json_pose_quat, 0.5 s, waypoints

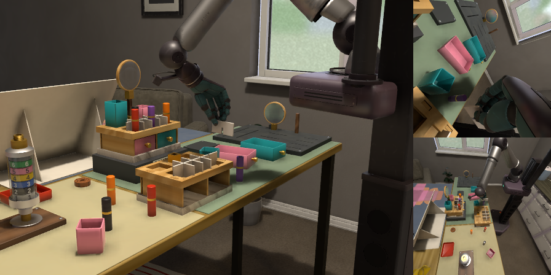R 361 219 182, -40 -14 -91, 32 -95 0, 0, tips 15 39 124, 21 54 125, 4 52 126, -12 47 121, -28 49 109. Base. Camera -599 1088 452, 73 -64 -24, -65 -76 1
{"arm": {"position": [0.361, 0.219, 0.182], "rotation": [0.037, 0.964, 0.160, -0.211], "gripper": 0.000, "thumb": [0.015, 0.039, 0.124], "index": [0.021, 0.054, 0.125], "middle": [0.004, 0.052, 0.126], "ring": [-0.012, 0.047, 0.121], "little": [-0.028, 0.049, 0.109]}, "base": [0.000, 0.000, 0.000]}

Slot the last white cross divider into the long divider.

{"arm": {"position": [0.342, 0.292, 0.142], "rotation": [0.034, 0.963, 0.162, -0.212], "thumb": [0.016, 0.055, 0.118], "index": [0.020, 0.043, 0.121], "middle": [0.005, 0.046, 0.123], "ring": [-0.012, 0.046, 0.121], "little": [-0.028, 0.050, 0.109]}}
